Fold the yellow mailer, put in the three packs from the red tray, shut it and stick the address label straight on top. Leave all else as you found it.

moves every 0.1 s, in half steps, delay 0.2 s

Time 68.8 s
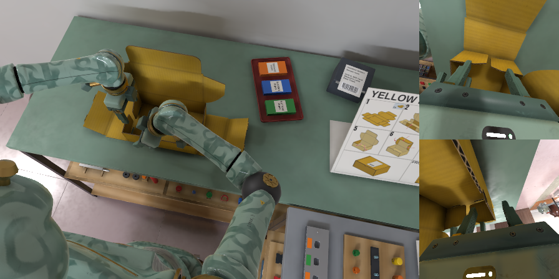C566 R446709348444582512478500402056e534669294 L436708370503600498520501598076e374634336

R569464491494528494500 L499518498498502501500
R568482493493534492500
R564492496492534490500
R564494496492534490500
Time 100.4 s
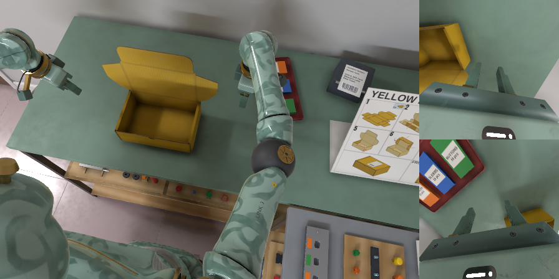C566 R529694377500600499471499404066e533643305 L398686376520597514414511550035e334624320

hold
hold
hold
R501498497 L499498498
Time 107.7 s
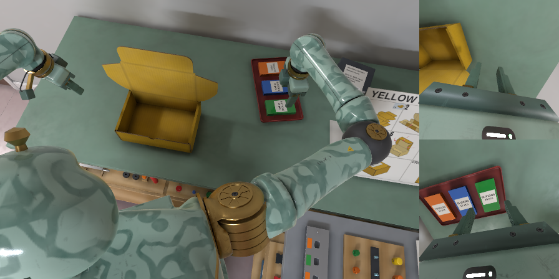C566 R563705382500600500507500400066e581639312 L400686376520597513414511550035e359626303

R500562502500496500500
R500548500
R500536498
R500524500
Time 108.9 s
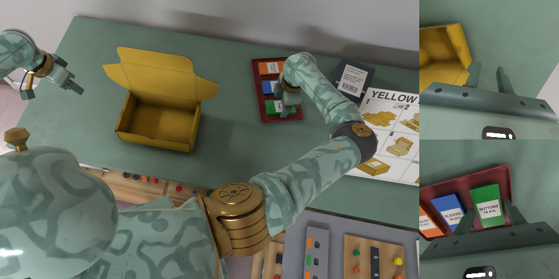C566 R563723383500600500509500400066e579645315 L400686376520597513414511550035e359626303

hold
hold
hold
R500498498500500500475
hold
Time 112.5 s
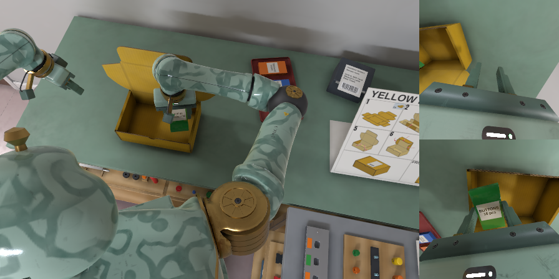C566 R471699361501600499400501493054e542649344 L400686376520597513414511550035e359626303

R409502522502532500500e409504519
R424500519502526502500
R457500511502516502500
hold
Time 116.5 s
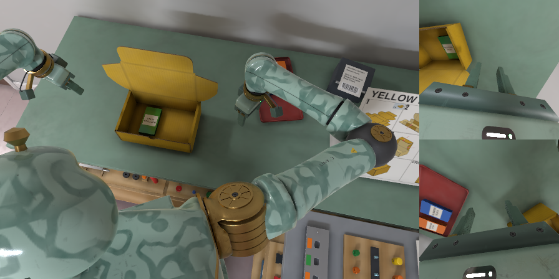C566 R535699363499600500441499419068e583635309 L400686376520597513414511550035e359626303

R571504537502464498500
R568508542502464498500
R562510550502464498500
R547512567502464498500
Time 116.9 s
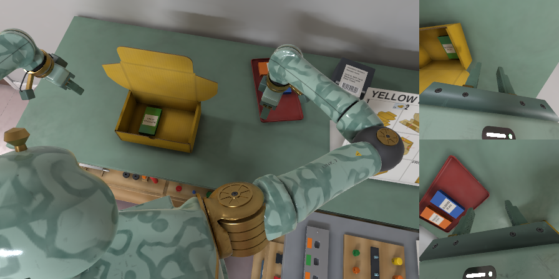C566 R550701371500600500465499406068e584635308 L400686376520597513414511550035e359626303

R536514584502464498500
R528516592502464498500
R523516589502466498500
R519514578502472498500
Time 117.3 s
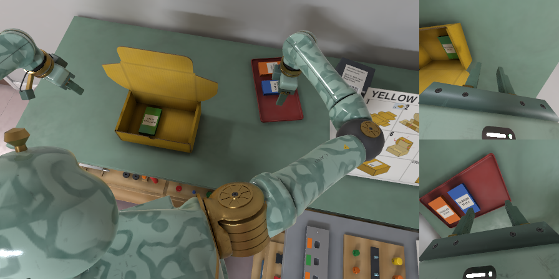C566 R559704386500600499489499401068e580640315 L400686376520597513414511550035e359626303

R513512563502478498500
R506506538502486498500
hold
hold
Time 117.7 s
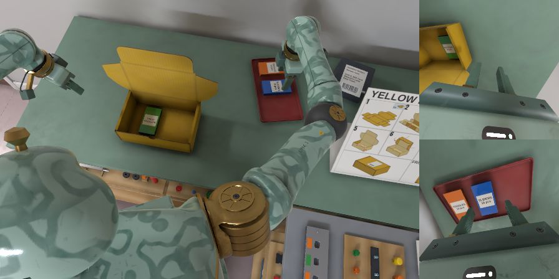C566 R562706402499600499509499400068e565648330 L400686376520597513414511550035e359626303

hold
hold
hold
hold
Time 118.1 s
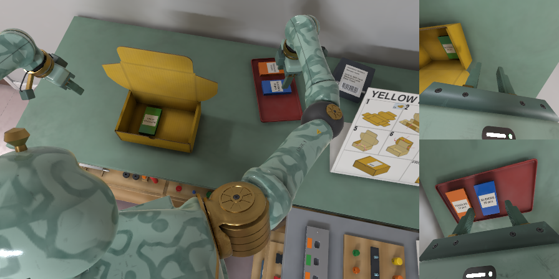C566 R562706403500600500510500400068e565648330 L400686376520597513414511550035e359626303

R498498500
hold
hold
hold
R494532501
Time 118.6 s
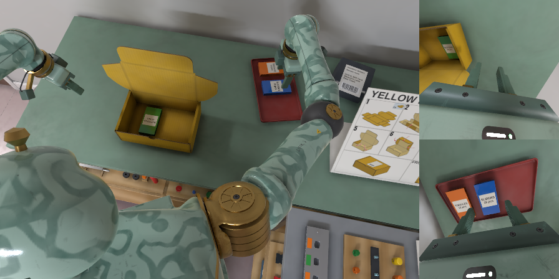C566 R562706403500600500510500400068e565648330 L400686376520597513414511550035e359626303

R489562504
R487568504
R491554503
R496542499
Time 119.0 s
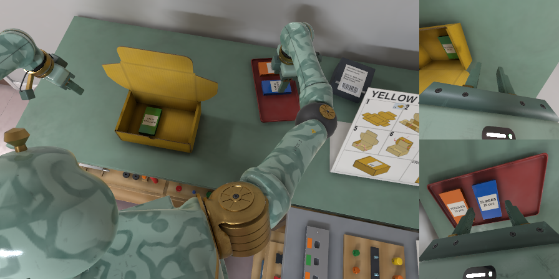C566 R560717404500600500510500400068e562652331 L400686376520597513414511550035e359626303

R498530500
R502516498
hold
hold
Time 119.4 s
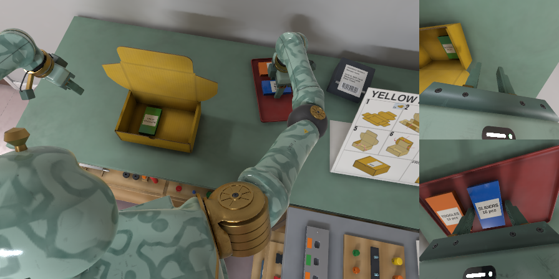C566 R559724404500600500510500400068e559655332 L400686376520597513414511550035e359626303

hold
R500500500500502500473
hold
R498498500
hold
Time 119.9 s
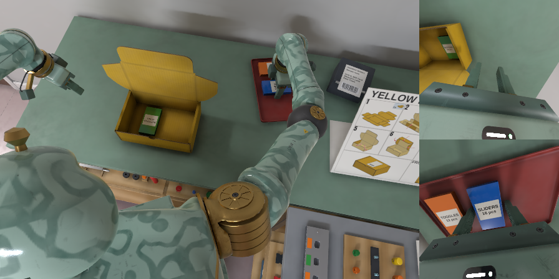C566 R560724404500600500509500400054e559655332 L400686376520597513414511550035e359626303

hold
hold
R500492498
R498456489500502500500
R494422477500508500500
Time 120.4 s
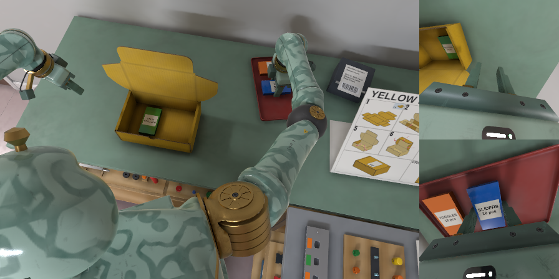C566 R559724404500600500509500400054e559655332 L400686376520597513414511550035e359626303

R491422448500520500500
R486440420500528502500
R482456405498532502500
R477464400496536501500
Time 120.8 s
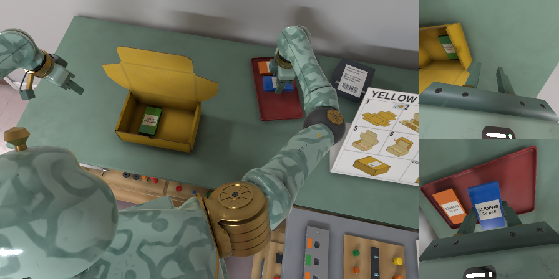C566 R558710396501600501498501400054e573647321 L400686376520597513414511550035e359626303

R465470409495536503500
R455476421497536504500
R444482437498538502500
R436488450496538501500
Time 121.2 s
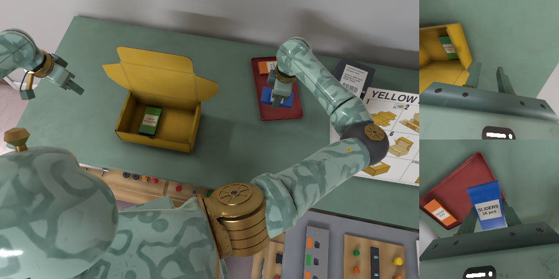C566 R552703376500600501472501404054e583636309 L400686376520597513414511550035e359626303

R430492457496536501500
R426492458498536502500
R426492460498536500500
R428492461498536500500
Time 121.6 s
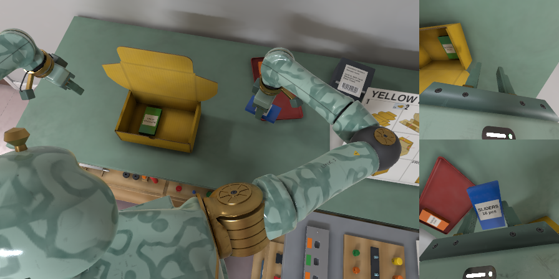C566 R538701365500600500446500416054e583636309 L400686376520597513414511550035e359626303

R427492463498538502500
R425492462498538502500
R426494471498536500500
R426496481498536500500e466522545
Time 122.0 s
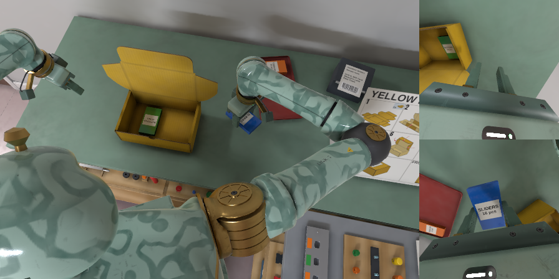C566 R522699357500600500425500434054e580641314 L400686376520597513414511550035e359626303

R426498495500538502500
R426500505500538500500
R427500513498536500500
R424500517500536500500
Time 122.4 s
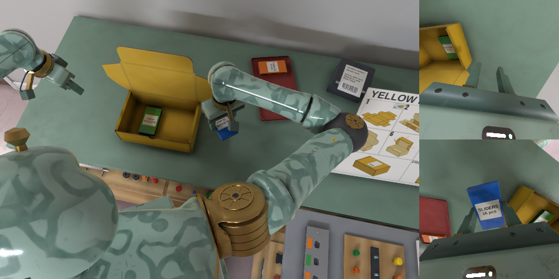C566 R506698354500600500409500458054e571646325 L400686376520597513414511550035e359626303

R424500519500536500500
R425500521500538500500
R425500519500538502500
R425502519502536502500
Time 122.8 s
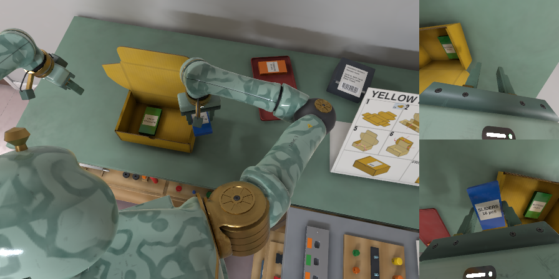C566 R489699358501600500401501484054e556649336 L400686376520597513414511550035e359626303

R427502520500534500500
R434500517500532500500
R458498509502522502500
hold
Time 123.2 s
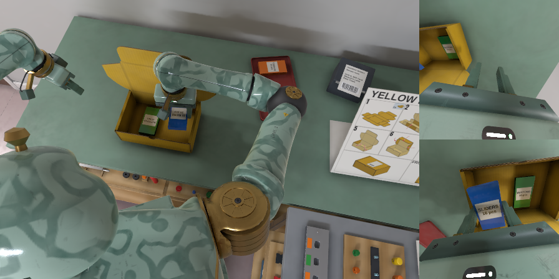C566 R473699363501600499401501511054e541650344 L400686376520597513414511550035e359626303

hold
hold
R500500500
hold
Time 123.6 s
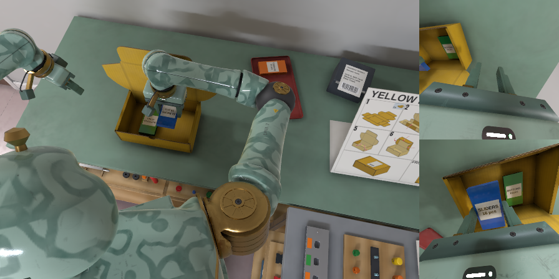C566 R470699363500600500402500518054e540650344 L400686376520597513414511550035e359626303

R502522500
R504562501e498542487
R504584501e495556481
R502584498e495552481
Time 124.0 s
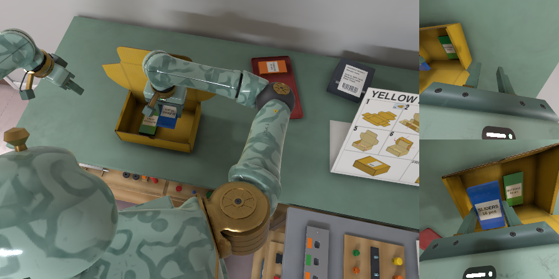C566 R470703364500600500402500518054e540654343 L400686376520597513414511550035e359626303

R500570498502502500500
R502554498
R502532498
R500514498500500500500
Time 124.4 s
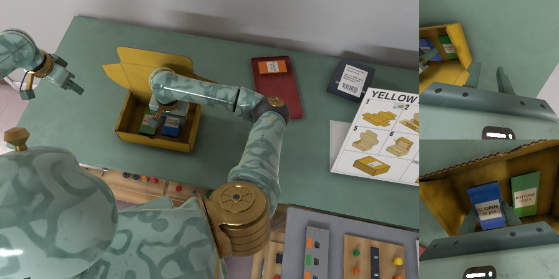C566 R470720364500600500402500518054e539663339 L400686376520597513414511550035e359626303

hold
hold
hold
R498498498500500500514
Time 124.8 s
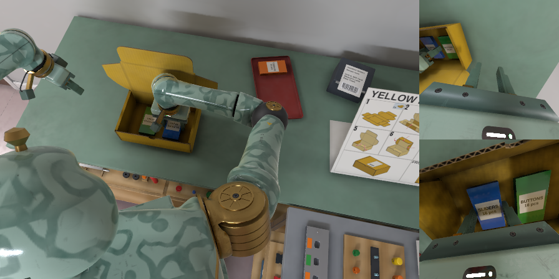C566 R470723364500600500402500518054e539664339 L400686376520597513414511550035e359626303

R496488497
R496450497
R500412500500498500500
R504394499500496500500
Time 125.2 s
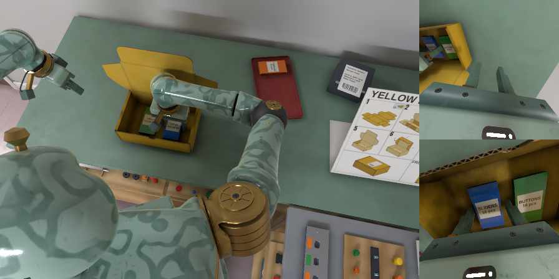C566 R470719364500600500402500519068e539662340 L400686376520597513414511550035e359626303

R515398495500492500500
R541430487500480500500
R564464481498468500500
R575484479498464500500
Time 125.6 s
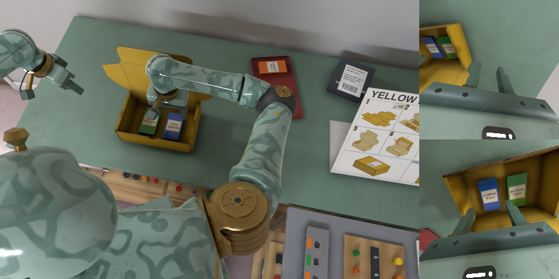C566 R474699362500600501401500510068e545650342 L400686376520597513414511550035e359626303

R577494477500464500500e566500461
R577498477500462500500
R577498477500462500500
R577498477500462498500
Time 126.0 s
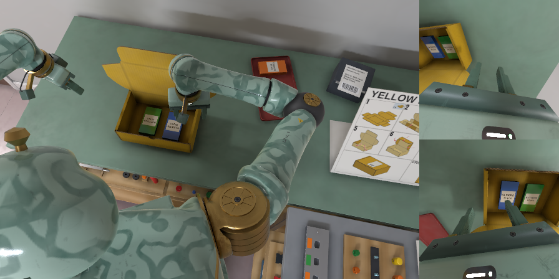C566 R490697358499600500402499482068e560649334 L400686376520597513414511550035e359626303

R575498479500464498500
R570498486500464500500
R563496497500464500500
R555496512500464500500
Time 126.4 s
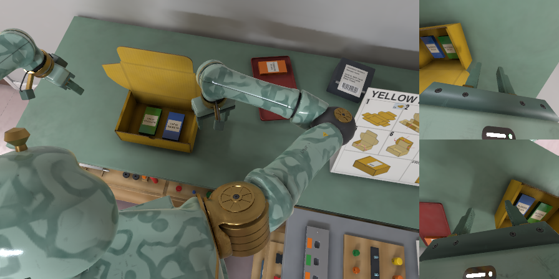C566 R507697354500600500411500455068e573645323 L400686376520597513414511550035e359626303

R546496524500462500500
R538494535502462500500
R531492544502464500500
R528492546500464498500
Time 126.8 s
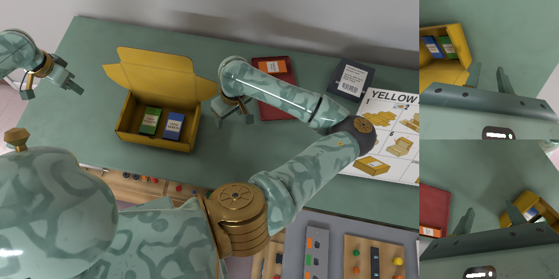C566 R517696359499600500427499432068e578642317 L400686376520597513414511550035e359626303

R528494546502462498500
R530494548502462500500
R530494546502464500500
R528492546502464500500
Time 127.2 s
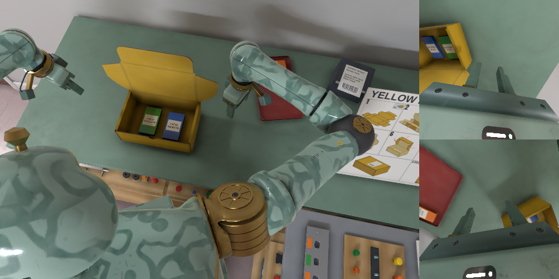C566 R524695369500600499449499414068e576643319 L400686376520597513414511550035e359626303

R527494541502466500500
R518496525502480498500
hold
hold
